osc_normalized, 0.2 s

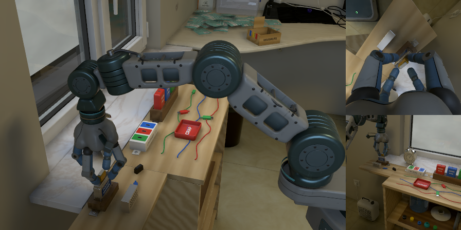R 576 -411 93, -2 2 -100, 72 -70 -3, 38, tips 0 -29 158, 29 0 157, 0 29 157, -29 0 157. Camera 767 321 694, -41 -76 -50, -88 47 1

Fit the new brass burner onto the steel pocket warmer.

[-0.001, 0.000, 0.003, -0.015, -0.014, 0.012, 0.51, 0.000, 0.000, 0.000, 0.000, 0.000, 0.000, 0.000, 0.000, 0.000, 0.000, 0.000, 0.000]
